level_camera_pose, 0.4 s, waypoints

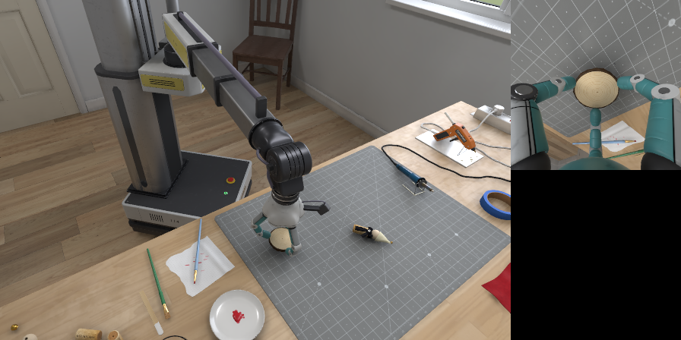R 74 650 484, 0 100 0, -55 0 -83, 61, tips 0 -41 141, 36 22 141, -28 16 134. Camera 1437, 1 66 75, 100 -2 0
R518662371500600500445500417061t500500500i500500500m500500500

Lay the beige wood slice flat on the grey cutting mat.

R523662372500600500446500416047t500507498i491494498m505497498
